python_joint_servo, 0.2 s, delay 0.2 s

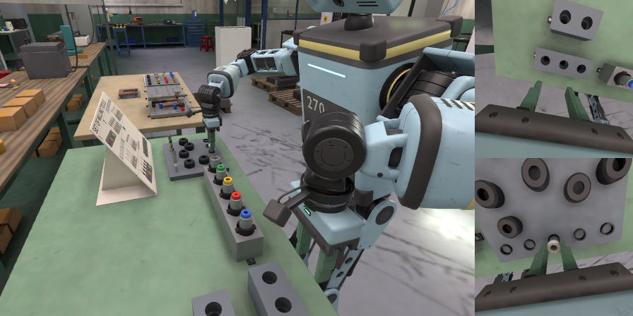R joints 74 76 -83 118 -106 76 -136, 355 -383 904, 0 0 -100, 0 -100 0, 25. L joints 131 76 -119 116 -84 87 -142, 378 401 1058, 0 0 -100, -1 -100 0, 46. Torso joints 500. Base. Camera 592 655 1413, -28 -83 -48, -95 32 1
right.servo_j([1.293, 1.321, -1.441, 2.059, -1.842, 1.324, -2.376])
right.gripper.move(0.025)
left.servo_j([2.284, 1.327, -2.071, 2.032, -1.469, 1.513, -2.480])
left.gripper.move(0.046)
torso.move(0.500)
base.move(0.000, 0.000, 0.000)

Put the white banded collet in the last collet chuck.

right.servo_j([1.429, 1.250, -1.445, 2.130, -1.780, 1.448, -2.254])
right.gripper.move(0.000)
left.servo_j([2.291, 1.330, -2.067, 2.035, -1.468, 1.518, -2.479])
torso.move(0.498)
